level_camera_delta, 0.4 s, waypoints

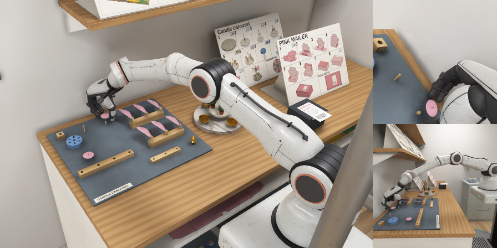R -296 866 1199, 7 99 15, -82 -3 57, 47, tips 21 32 177, 34 100 178, 9 100 178, -14 57 94, -30 55 85. Base. Camera 898, 2 60 80, 100 -4 0

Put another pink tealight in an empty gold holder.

R499500500499500500496t500503500i500497500m500497500r500500500l500500500 B501500500
